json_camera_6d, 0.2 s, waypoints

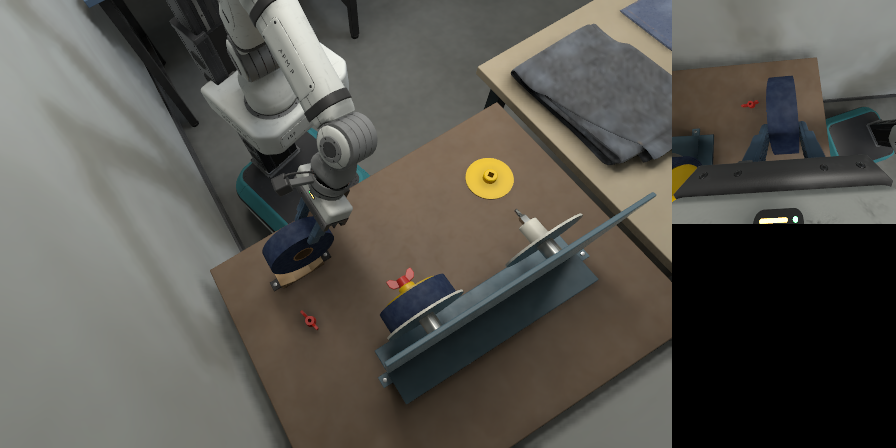R -53 7 768, -31 57 76, -50 -78 38, 40. Camera 1729, -12 -37 -92
{"arm": {"position": [-0.053, 0.007, 0.768], "rotation": [-0.806, 0.265, -0.529, -0.504, -0.777, 0.378], "gripper": 0.040}}

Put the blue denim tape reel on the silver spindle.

{"arm": {"position": [0.033, -0.028, 0.744], "rotation": [-0.863, 0.423, -0.277, -0.503, -0.776, 0.381], "gripper": 0.000}}
